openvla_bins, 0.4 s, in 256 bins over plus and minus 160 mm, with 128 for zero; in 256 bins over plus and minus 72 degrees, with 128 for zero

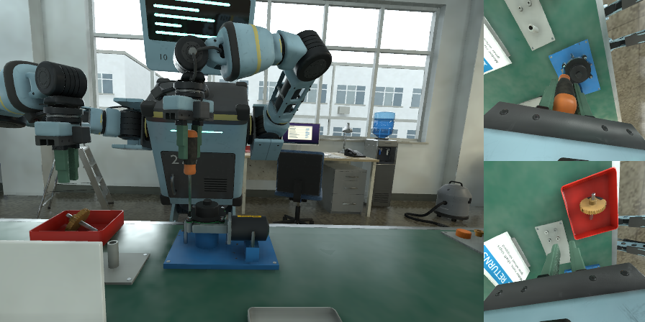R -393 34 553, -4 99 14, -3 -14 99, 19. L -119 -18 555, -4 99 14, 55 -10 83, 29. Base. Camera 318, 4 -99 -15

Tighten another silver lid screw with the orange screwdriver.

128 128 128 128 128 128 44 128 129 128 128 125 127 1 128 128 128
